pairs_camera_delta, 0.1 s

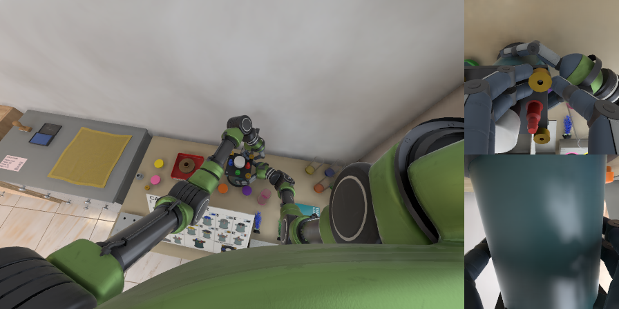R 36 81 982, -98 0 21, -9 88 -46, 99, tips 0 -55 145, 12 61 146, -12 61 146. L 95 11 918, 0 45 89, 95 28 -14, 18, tips 0 18 144, 12 -18 146, -12 -17 145. Base. Head -14 63. Camera 985, 0 -46 -89

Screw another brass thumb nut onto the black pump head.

R: position x=+1 y=+5 z=+8 rotation rx=+0.2 ry=+0.7 rz=-0.4 grip=-15 thumb thumb_x=+0 thumb_y=+41 thumb_z=-4 index index_x=+0 index_y=-39 index_z=-1 middle middle_x=+0 middle_y=-40 middle_z=-1 | L: position x=+0 y=-1 z=+1 rotation rx=-0.5 ry=+4.6 rz=+9.0 grip=-15 thumb thumb_x=+0 thumb_y=-6 thumb_z=-2 index index_x=+0 index_y=+6 index_z=-2 middle middle_x=+0 middle_y=+2 middle_z=-1 | base forward=+0 left=+0 turn_left=+0.0 | head pan=+0.1 tilt=+0.0
